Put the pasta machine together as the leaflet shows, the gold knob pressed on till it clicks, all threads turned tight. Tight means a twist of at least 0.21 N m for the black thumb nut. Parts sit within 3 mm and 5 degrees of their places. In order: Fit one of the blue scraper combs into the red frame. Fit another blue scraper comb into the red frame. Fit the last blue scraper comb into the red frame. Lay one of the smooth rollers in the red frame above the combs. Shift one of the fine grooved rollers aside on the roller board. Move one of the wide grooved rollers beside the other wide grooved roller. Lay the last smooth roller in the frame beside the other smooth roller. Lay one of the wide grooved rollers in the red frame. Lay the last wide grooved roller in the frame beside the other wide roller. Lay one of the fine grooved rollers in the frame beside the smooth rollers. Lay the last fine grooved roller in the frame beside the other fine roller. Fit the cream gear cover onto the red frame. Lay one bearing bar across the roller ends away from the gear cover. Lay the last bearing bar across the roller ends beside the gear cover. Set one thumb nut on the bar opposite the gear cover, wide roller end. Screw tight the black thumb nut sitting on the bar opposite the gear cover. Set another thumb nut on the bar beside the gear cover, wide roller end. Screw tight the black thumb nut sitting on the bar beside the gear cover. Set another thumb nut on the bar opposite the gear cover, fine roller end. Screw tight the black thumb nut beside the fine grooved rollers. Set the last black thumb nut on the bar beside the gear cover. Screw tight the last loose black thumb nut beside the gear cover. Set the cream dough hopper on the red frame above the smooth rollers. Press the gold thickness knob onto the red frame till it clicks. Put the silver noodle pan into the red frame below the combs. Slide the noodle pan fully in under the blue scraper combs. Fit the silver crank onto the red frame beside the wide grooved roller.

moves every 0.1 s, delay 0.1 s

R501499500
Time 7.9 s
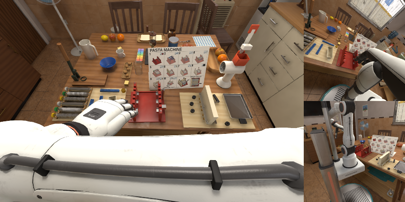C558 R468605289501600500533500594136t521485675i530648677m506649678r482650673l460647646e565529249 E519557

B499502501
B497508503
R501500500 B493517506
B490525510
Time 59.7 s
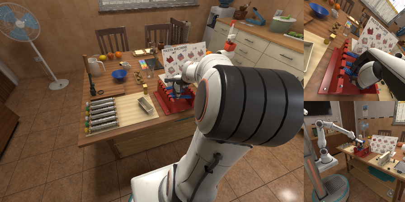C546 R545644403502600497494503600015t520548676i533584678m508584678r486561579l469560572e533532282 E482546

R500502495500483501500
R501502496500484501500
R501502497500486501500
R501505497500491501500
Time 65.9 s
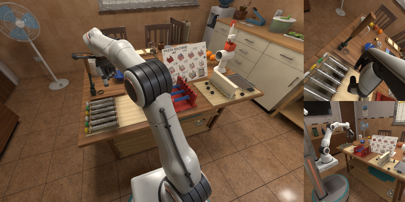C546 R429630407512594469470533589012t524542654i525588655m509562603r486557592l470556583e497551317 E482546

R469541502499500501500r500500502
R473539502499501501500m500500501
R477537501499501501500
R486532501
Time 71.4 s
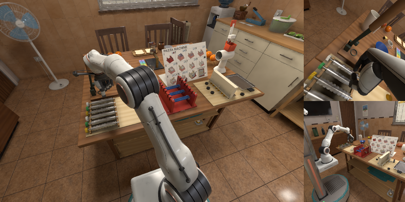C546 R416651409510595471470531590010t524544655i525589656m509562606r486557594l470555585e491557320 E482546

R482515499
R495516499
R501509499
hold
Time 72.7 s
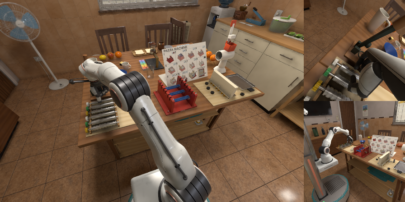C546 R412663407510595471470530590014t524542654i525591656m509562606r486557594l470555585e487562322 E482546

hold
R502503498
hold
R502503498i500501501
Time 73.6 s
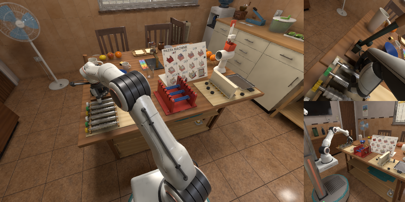C546 R412664407508597477469525592011t524544654i525590657m509562605r486557594l470555584e488559320 E482546

Rt500500501i500499500m500500501r500499500l501500500
Rm500500502r500500501l500500501
Ri499501501r500500502
Rt500497501
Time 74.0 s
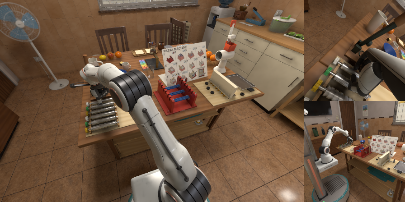C546 R412664407508597477469524592009t524545654i525589657m509561606r486557593l470556584e488559320 E482546

hold
hold
Rt500498501
hold
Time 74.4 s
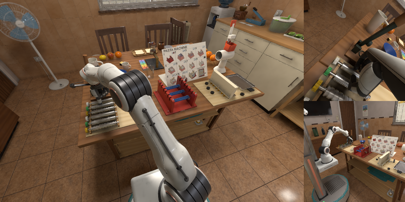C546 R412664407508597477469525592011t524544654i525590657m509562606r486557594l470556584e488559320 E482546

hold
R502502499499500500500
R502502499498500499500t500499501
R501502499498500499500
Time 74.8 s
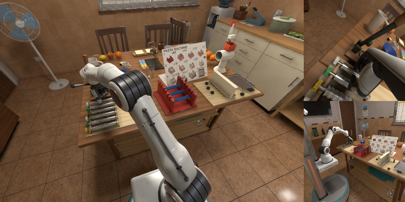C546 R412664407508597475469526592011t524543654i525590657m509562606r486557594l470556584e488560321 E482546

hold
hold
Rt500501500
Rt500505500
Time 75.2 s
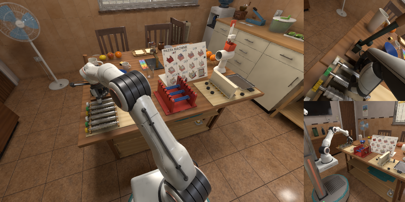C546 R412664407508596474470527591011t524543655i525589656m509562606r486557594l470556584e487560321 E482546

Rt500505500
R502501499t500504500
Rt500500499i500498499
Rt501504497i501494497m500500497r500500497l500500498
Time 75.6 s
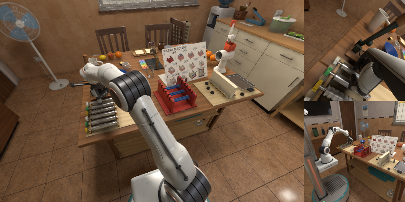C546 R412664407508596474470527591008t524547655i525589656m509562606r486557594l470556584e488560321 E482546

Rt501508496i502490496m500499495r500500496l501500496
Rt502510496i502489496r500500496l501501496
Rt501511496m500500495r500500496l501501496
Rm500500495r500500496l501501496
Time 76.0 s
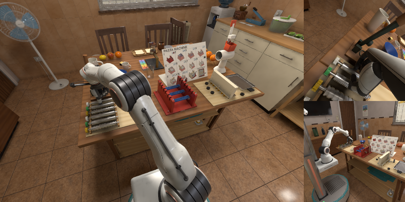C546 R412664407508596474470527591007t524546654i525588656m509561600r486557589l470556580e488560321 E482546

Rr500501496
Rm500500496r500501496l500501497
Rm500500496r500501496l500501497
hold
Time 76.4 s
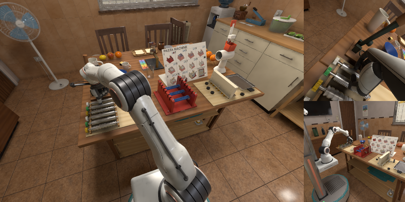C546 R412664407508596474470527591007t524546654i525588656m509561594r486558584l470558575e488560321 E482546

R502493499m500501496r500501497l500501497
R502483499
R508474500i502489495m500502498r499502498l500501498
R516471501501500500500m500502498
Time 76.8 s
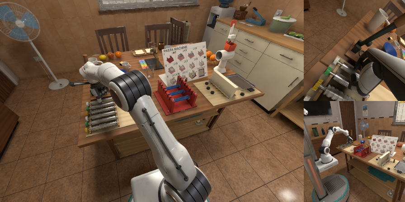C546 R414658406509596474470527591007t524547655i525588656m509562590r486559581l469559573e489558319 E482546

R529474503502500501500
R541477504r500502499
R548477505502500501500
R548478504503499501500
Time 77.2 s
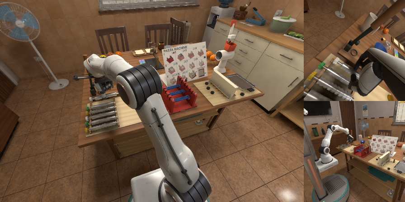C546 R429648408507597477469524592008t524547655i525588656m509564589r486561580l469559572e500548314 E482546

R548478504
R548478504502500500500
R548478505502500500500
R548479504502500500500
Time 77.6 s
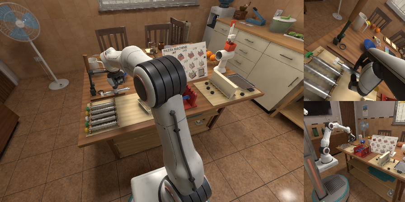C546 R448640410506598481468520593008t524547655i525588656m509564589r486561579l469559572e511541307 E482546

R550482504502500500500
R550485504503499500500
R552490505503499500500
R552494505502500501500
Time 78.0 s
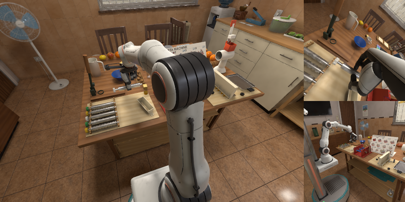C546 R472633413504599486467514593008t524547655i525588656m509564589r486561579l469559572e521536299 E482546

R552498505502500501500
R553498505503500500500
R553498504503500500500
R552498504503500500500
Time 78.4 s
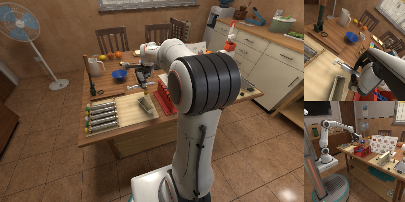C546 R492633415502599490467511594008t524547655i525588656m509564589r486561579l469559572e527534295 E482546

R552499504503500500500
R552499505503500501500
R552499504502500501500
R552499504502500500500
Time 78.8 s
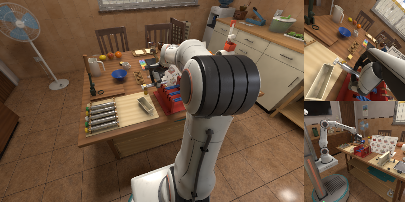C546 R517633418500600494466505594008t524547655i525588656m509564589r486561579l469559572e531534294 E482546

R552499504503500500500
R550499504503500500500
R542498504502500500500
R529498502501500500500
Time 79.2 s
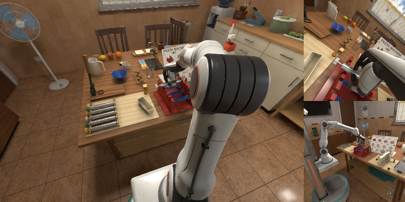C546 R537633420499600498466501594008t524547655i525588656m509564589r486561579l469559572e536535296 E482546

R514499500
R505499499501500499500
hold
hold
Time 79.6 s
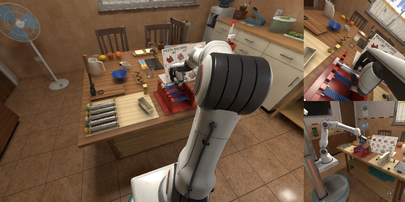C546 R542633421499600499465500594008t524547655i525588656m509564589r486561579l469559572e537535296 E482546

hold
hold
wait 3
R499499499
hold
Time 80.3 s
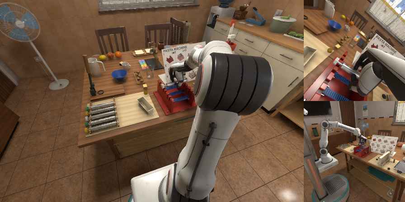C546 R542633421499600499466500594008t524547655i525588656m509564589r486561579l469559572e537535296 E482546

hold
hold
R500505500499500501500
R500512500499500502500
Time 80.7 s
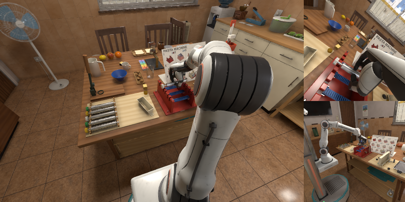C546 R542634421499600499466501594008t524547655i525588656m509564589r486561579l469559572e537535297 E482546

R500517500499500502500
R500517499
R500517499
R499515499
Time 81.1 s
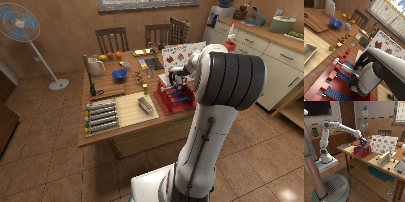C546 R542643421497600497465501594008t524547655i525588656m509564589r486561579l469559572e538536301 E482546

R500511499
R500508499
R500503499
hold
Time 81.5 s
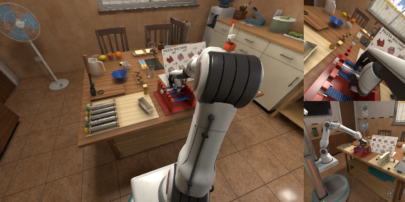C546 R542646421497600498466501594008t524547655i525588656m509564589r486561579l469559572e538537302 E482546

hold
R500499499
hold
hold
hold
R500498499
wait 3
R500499499t501508497i501492497
Rt500502499i500498499
Rt500499500i500501500
Rt500498500i500502500
Rt500498500i500502500r501500500l499500500
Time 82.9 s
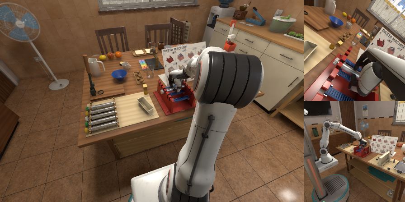C546 R542646421497600498466501594009t524546655i525589656m509564589r486561579l469559572e538537302 E482546

Rt500498500i500502500
Rt500498500
Rt500498500m500499505r499499502l501500502
Rm500499508r499499505l502498507
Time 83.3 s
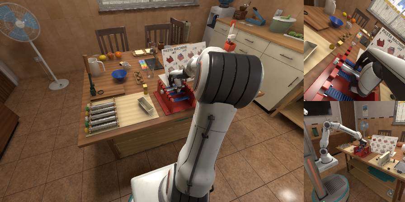C546 R542646421497600498466501594013t524543655i525591656m509564589r487561580l468559572e538537302 E482546

Rm500499508r499498505l501498504
Ri499500500m500500509r500497509l501498507
Rm500499508r500498507l500500504
Rm500499506r500501505l500501504
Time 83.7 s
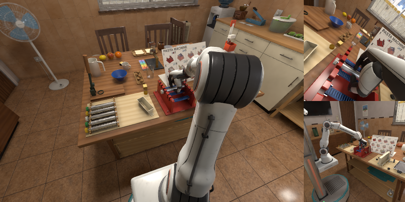C546 R542646421497600498466501594013t524542655i524591656m509562602r486557590l469557580e538537302 E482546

R500498500m500500503r500500503l500500502
R500492499l501500502
R499485499r500499502
R495475498l501499501
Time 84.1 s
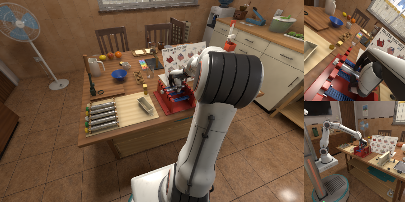C546 R542643421497600498466501594013t524542655i524591657m509562605r486557593l470557583e538536301 E482546

R487472497499500500500m499500501l500499501
R470480495498500499500l500499501
R455495492496500498500
R449501491496500498500
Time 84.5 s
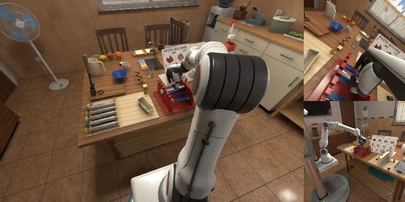C546 R532635419498600496466503594013t524542655i524591657m509562605r486557593l469556584e534535296 E482546

R448501491496500498500
R448500491496500499500
R449500491497500499500
R449500491497500499500
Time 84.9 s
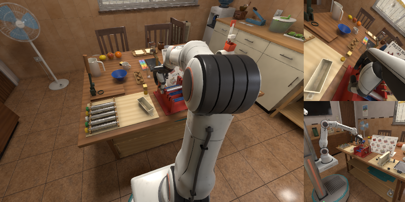C546 R509636415501599489466510594013t524542655i524591657m509562605r486557593l469556584e529534295 E482546

R449500491496500499500
R450501491496500499500
R449501490496500499500
R448501490496500499500
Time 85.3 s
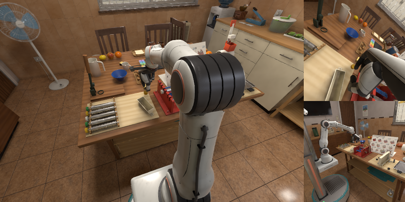C546 R487637411504599484467517593013t524542655i524591657m509562605r486557593l469556584e524535298 E482546

R448501491497500499500
R450501491497500499500
R450500490496500500500
R449501490496500500500
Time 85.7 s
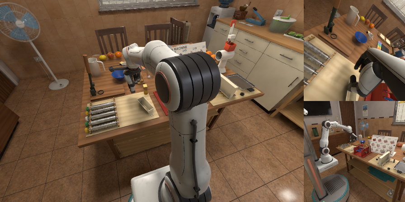C546 R464637407507597478468523592013t524542655i524591657m509562605r486557593l469556584e516538303 E482546

R449501491496500499500
R449501491496500499500
R450501491496500499500
R450501490496501499500
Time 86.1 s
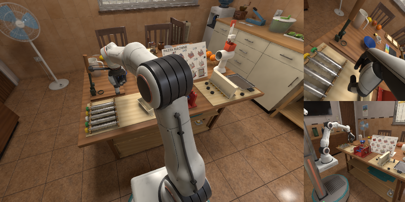C546 R442638403509596472469530590013t524542655i524591657m509562605r486557593l469556584e505544309 E482546

R450502490497501500500
R453508491497500500500
R461517493497500500500
R476530496498500500500
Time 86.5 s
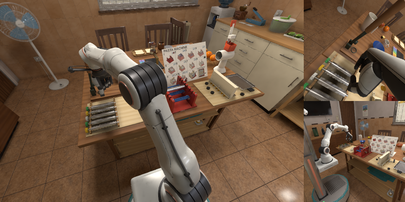C546 R420641399511594467471535589013t524542655i524591657m509562605r486557593l469556584e493553315 E482546

R493537498
R501533499
R502523500
R502510500
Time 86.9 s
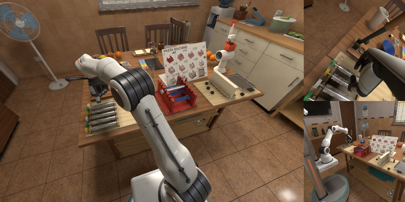C546 R416656398512593465471537588013t524542655i524591657m509562605r486557593l469556584e490556318 E482546

hold
R502498500
hold
hold
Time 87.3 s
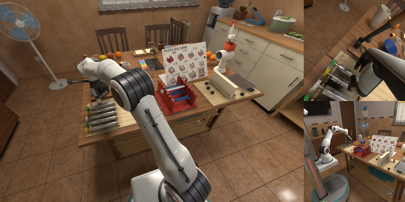C546 R416657398511593466471536589013t524542655i524591657m509562605r486557593l469556584e490556318 E482546

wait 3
R502499500
hold
hold
R501499499
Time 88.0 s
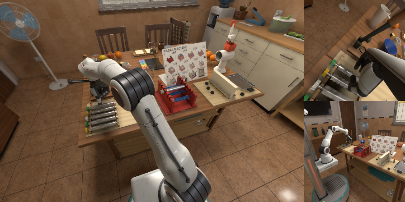C546 R416657398511593466471536589013t524542655i524591657m509562605r486557593l469556584e490556318 E482546

R499504498
R497509496
R499511495
R501510495
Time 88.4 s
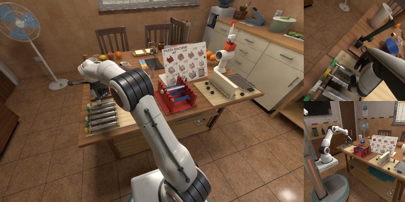C546 R416661397511593466471536589013t524542655i524591657m509562605r486557593l469556584e489557318 E482546

R502510495
R502509496
R502505498
hold
